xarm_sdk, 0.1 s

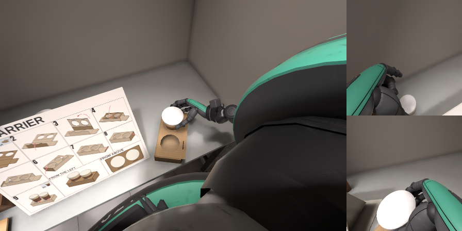R 330 -250 98, 27 77 -58, 95 -32 2, 70, tips 14 3 125, 20 89 126, 3 87 126, -13 82 122, -27 83 111. L 516 169 337, 1 -39 -92, -96 25 -11, 72, tips 16 13 123, 15 -105 124, 6 -43 74, -10 -40 66, -22 -39 60. Base. Head -36 54. Camera 79 -43 593, 44 -34 -83, -59 -81 3
right.set_servo_cartesian([329.9, -250.0, 98.3, 177.9, -54.9, 73.1])
right.set_gripper_position(622)
right.move_thumb(14.2, 2.6, 124.6)
right.move_index(19.9, 89.1, 125.7)
right.move_middle(3.5, 86.7, 125.8)
right.move_ring(-12.5, 82.4, 121.8)
right.move_little(-26.6, 82.9, 110.8)
left.set_servo_cartesian([516.2, 168.8, 337.4, -173.2, -22.0, -106.9])
left.set_gripper_position(637)
left.move_thumb(15.5, 12.6, 122.9)
left.move_index(15.4, -105.4, 123.7)
left.move_middle(6.3, -43.3, 74.0)
left.move_ring(-10.0, -40.5, 65.9)
left.move_little(-21.6, -39.0, 59.7)
base.move(0.0, 0.0, 0.0)
head.move(-36.0, 54.0)

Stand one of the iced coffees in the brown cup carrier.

right.set_servo_cartesian([329.4, -250.5, 95.4, 178.0, -54.9, 73.0])
right.set_gripper_position(490)
right.move_thumb(17.5, 27.7, 123.6)
right.move_index(20.0, 72.3, 125.1)
right.move_middle(4.0, 80.3, 125.1)
right.move_ring(-12.5, 84.7, 121.8)
right.move_little(-27.3, 86.6, 109.3)
left.set_servo_cartesian([516.1, 168.8, 337.5, -173.2, -22.0, -106.9])
left.move_thumb(15.5, 12.7, 123.2)
left.move_index(15.3, -104.7, 123.5)
left.move_middle(6.3, -43.3, 74.1)
left.move_ring(-10.0, -40.6, 65.1)
left.move_little(-21.3, -39.0, 59.7)
